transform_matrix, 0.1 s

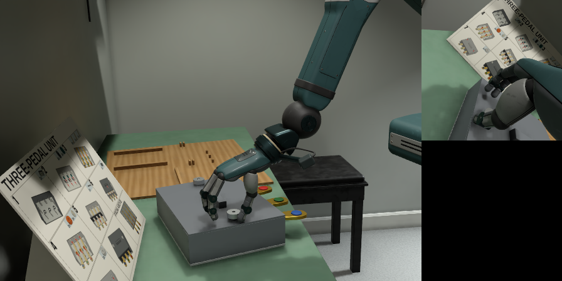R 98 590 875, 2 26 -97, 9 96 26, 41, tips 16 16 125, 24 72 125, 6 72 125. Base. Camera -714 863 1261, 92 -28 -27, -30 -95 -4
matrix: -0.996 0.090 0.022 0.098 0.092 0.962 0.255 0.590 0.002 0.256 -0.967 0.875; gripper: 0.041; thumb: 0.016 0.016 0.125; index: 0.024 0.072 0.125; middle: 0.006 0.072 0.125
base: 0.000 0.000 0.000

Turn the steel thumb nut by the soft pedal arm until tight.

matrix: -0.995 0.094 0.023 0.105 0.097 0.962 0.256 0.606 0.002 0.257 -0.966 0.874; gripper: 0.034; thumb: 0.016 0.024 0.124
base: 0.000 0.000 0.001
